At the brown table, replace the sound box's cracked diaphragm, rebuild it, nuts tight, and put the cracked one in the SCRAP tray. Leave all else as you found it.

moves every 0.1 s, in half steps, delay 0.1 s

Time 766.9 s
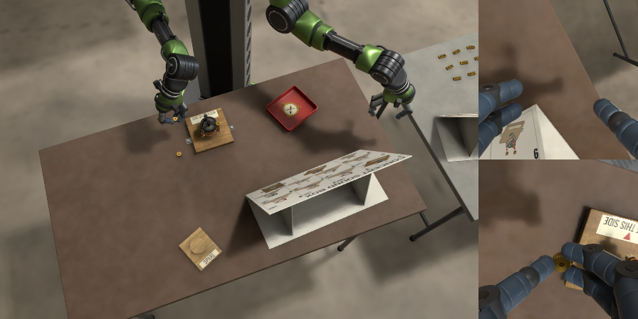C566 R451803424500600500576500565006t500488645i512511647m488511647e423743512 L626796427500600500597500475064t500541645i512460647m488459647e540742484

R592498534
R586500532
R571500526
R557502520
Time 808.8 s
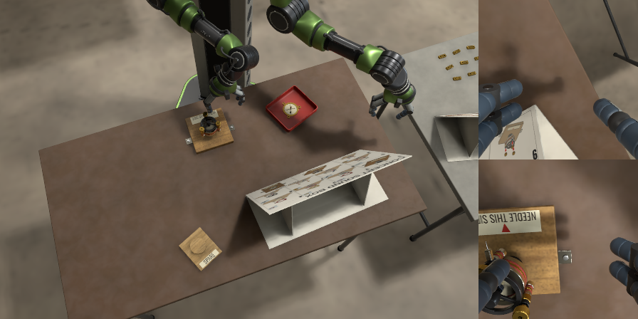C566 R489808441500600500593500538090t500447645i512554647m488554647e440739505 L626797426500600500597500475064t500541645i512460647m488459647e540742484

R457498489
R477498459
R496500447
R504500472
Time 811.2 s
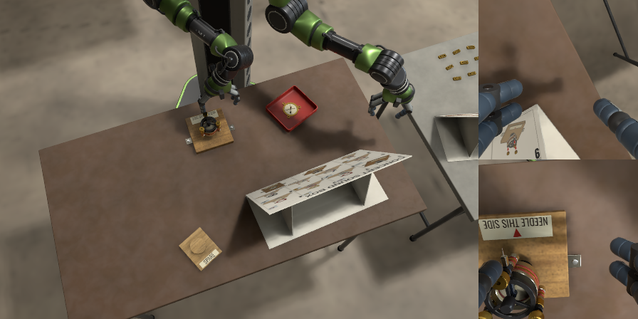C566 R487808441500600500593500537097t500441645i512554647m488554647e440739504 L625796427500600500597500475064t500541645i512460647m488459647e540742484

R518496492t500506501
R486498515t500503500
R456500535t500499500
R447500519
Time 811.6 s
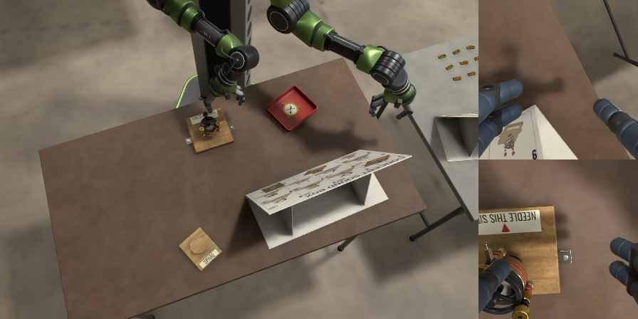C566 R489808441500600500593500538090t500447646i512554647m488554647e440739505 L626797426500600500597501475064t500541645i512460647m488459647e540742484

R457498489t500497500
R478498457
R497498444
R504500472
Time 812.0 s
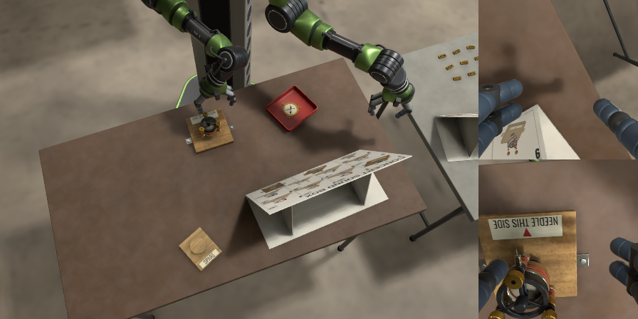C566 R483807438501600500593499538092t500445646i512554647m488554647e437740505 L625796427500600500597500475064t500541645i512460647m488459647e540742484

R507500508
R512500538
R522498543
R537498524t500505500
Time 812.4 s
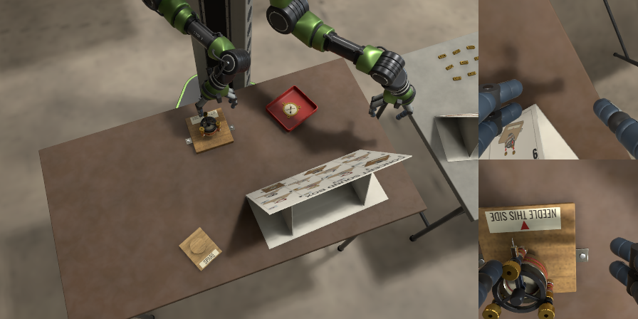C566 R485808438500600500593500538098t500440645i512554647m488554647e439739504 L626797426500600500597500475064t500541645i512460647m488459647e540742484

R547496498
R538496488t500507501
R518496492t500505501
R484498516
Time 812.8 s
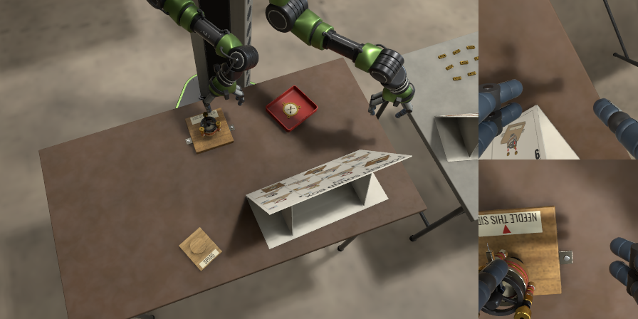C566 R491807440500600500593500537092t500446646i512554647m488554647e443737502 L625796427500600500597500475064t500541645i512460647m488459647e540742484

R456500535t500499500
R448500521t500498500
R457498489
R478498457
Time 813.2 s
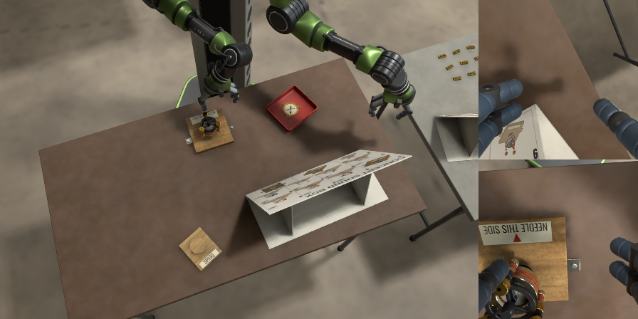C566 R485808442501600500593499538092t500446646i512554647m488554647e438740506 L625796427500600500597500475064t500541645i512460647m488459647e540742484

R497498444
R505500471
R507498508
R511498536
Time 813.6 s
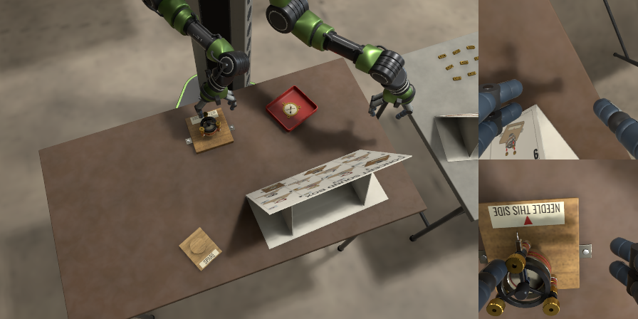C566 R484808436500600501593500538094t500443646i512554647m488554647e439739503 L626797426500600500597500475064t500541645i512460647m488459647e540742484

R522498543t500501500
R536498526t500504500
R544498505t500507501
R535498497t500507501
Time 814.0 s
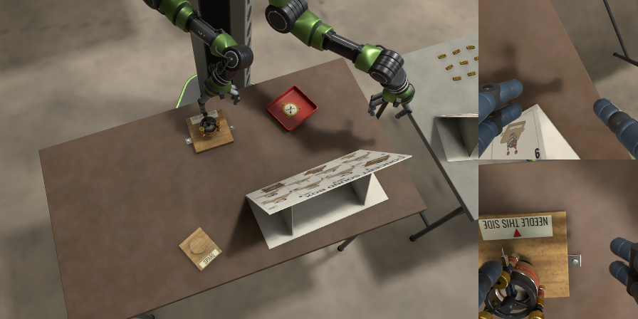C566 R487808441500600500593500537097t500440645i512554647m488554647e440739504 L625796427500600500597500475064t500541645i512460647m488459647e540742484

R516498499t500506501
R489498512t500506501
R462500525t500501500
R451500511t500498500
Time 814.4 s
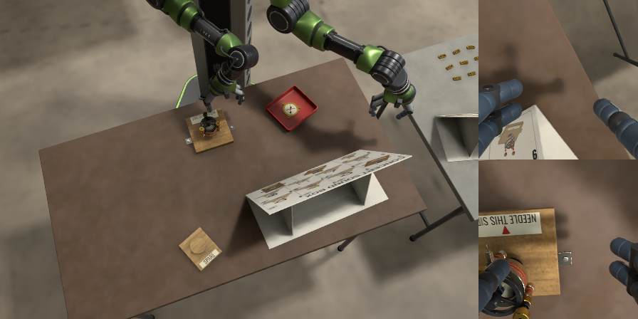C566 R490808441500600500593500538090t500447646i512554647m488554647e442738503 L626797427500600500597500475064t500541645i512460647m488459647e540742484

R458498486
R476498457
R494500447
R504498472
